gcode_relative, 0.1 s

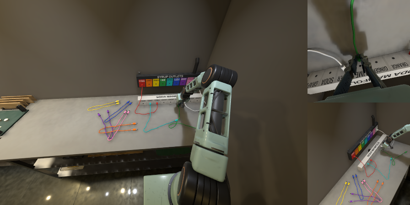R 687 -159 49, 39 0 -92, -1 100 -1, 14. Base. Head -4 44. Camera 2 130 757, 72 -5 -69, -7 -100 0

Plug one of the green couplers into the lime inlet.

G91 G1 X5.7 Y-1.5 Z0.1 A0.5 B-0.1 C-0.5 S7.4
